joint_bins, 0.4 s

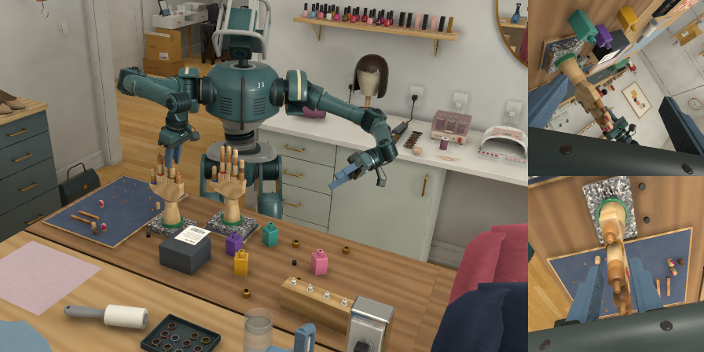R joints 114 33 -108 78 -73 100 -19, 517 -226 259, -8 -15 -99, 87 -49 1, 30. L joints 54 66 -51 80 139 -62 -123, 546 304 212, 37 -85 -38, 72 0 70, 100. Torso joints 437. Base. Camera 2016 -13 960, -89 5 -45, 4 100 3

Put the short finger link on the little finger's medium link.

137 127 132 119 132 140 127 70 128 128 128 128 128 128 128 231 128 128 128 128
